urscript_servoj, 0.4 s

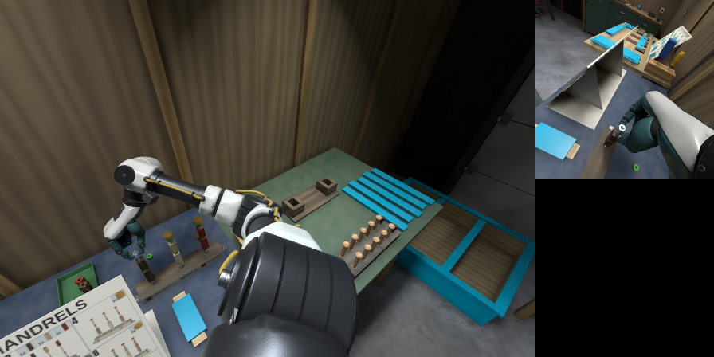R joints 16 49 93 85 -90 -36, 427 -375 996, -20 17 -97, 65 76 0, 1, tips 15 34 124, 16 57 126, 6 44 68, -10 41 61, -22 40 55. Torso joints 446. Base. Head -79 40. Camera 9 -90 1559, 15 -75 -64, -98 -20 0
servoj([0.2873, 0.8595, 1.6235, 1.4912, -1.5678, -0.6345])
rq_move(251)
set_thumb([0.015, 0.034, 0.124])
set_index([0.016, 0.057, 0.126])
set_middle([0.006, 0.044, 0.068])
set_ring([-0.010, 0.041, 0.061])
set_little([-0.022, 0.040, 0.055])
set_torso([0.446])
set_base([0.000, 0.000, 0.0000])
set_head([-1.3704, 0.6936])

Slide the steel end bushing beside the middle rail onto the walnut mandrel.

servoj([0.2932, 0.8601, 1.6114, 1.4923, -1.5722, -0.6427])
rq_move(255)
set_thumb([0.016, 0.038, 0.123])
set_index([0.016, 0.052, 0.125])
set_middle([0.006, 0.043, 0.069])
set_base([0.000, 0.000, 0.0003])
set_head([-1.3683, 0.6940])
